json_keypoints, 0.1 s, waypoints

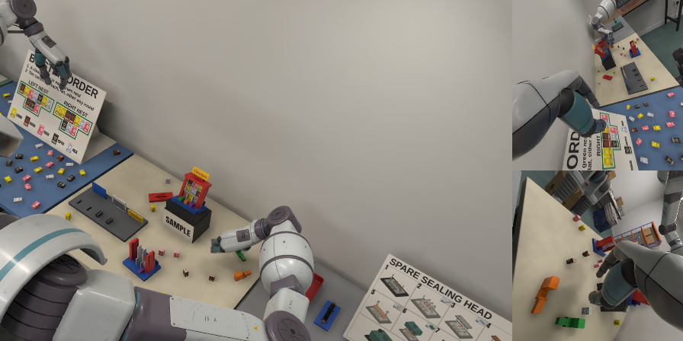R 639 -214 80, 23 43 -87, -78 62 10, 23, tips 21 28 153, 22 88 155, 9 54 93. L 674 564 328, -1 0 -100, -26 96 1, 16, tips 22 -32 153, 23 -84 154, 9 -54 93. Base. Camera -224 -643 1274, 69 30 -66, 53 -83 17
{"right": {"points": [610.8, -266.4, 184.8, 655.5, -227.5, 78.4, 622.3, -201.1, 82.6], "thumb": [21.0, 28.0, 153.4], "index": [22.2, 88.0, 155.1], "middle": [8.9, 54.3, 92.5]}, "left": {"points": [674.3, 563.2, 448.5, 668.8, 581.3, 328.5, 678.4, 546.1, 328.4], "thumb": [21.6, -32.2, 152.9], "index": [22.7, -83.9, 154.5], "middle": [8.7, -54.2, 92.8]}, "base": [0.0, 0.0, 0.000]}

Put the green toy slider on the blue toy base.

{"right": {"points": [665.2, -283.4, 176.9, 706.1, -241.9, 69.9, 670.2, -219.0, 73.5], "thumb": [21.1, 28.6, 153.4], "index": [22.2, 87.3, 155.1], "middle": [8.8, 54.3, 92.6]}, "left": {"points": [674.3, 563.1, 448.2, 668.8, 581.3, 328.3, 678.6, 545.4, 328.1], "thumb": [21.7, -31.6, 153.0], "index": [22.3, -83.8, 154.4], "middle": [8.6, -54.3, 93.0]}, "base": [0.1, 0.3, -0.001]}
